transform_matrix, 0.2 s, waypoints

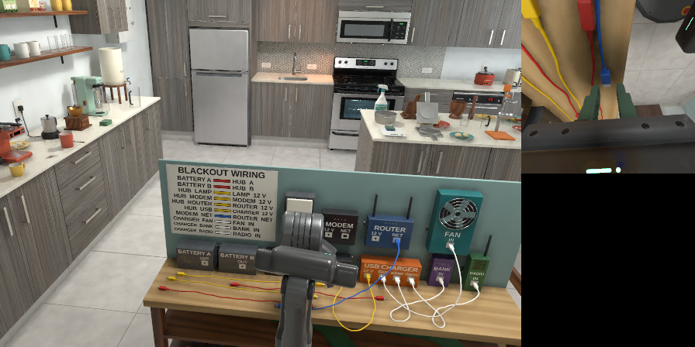R 400 34 47, -3 50 -87, -100 -5 0, 24. Base. Camera -682 6 983, 91 10 -40, 12 -99 2
matrix: 0.047 -0.999 -0.028 0.400 -0.865 -0.055 0.499 0.034 -0.500 0.001 -0.866 0.047; gripper: 0.024
base: 0.000 0.000 0.000

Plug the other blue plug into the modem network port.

matrix: 0.054 -0.998 -0.033 0.401 -0.864 -0.063 0.499 0.040 -0.500 0.001 -0.866 0.027
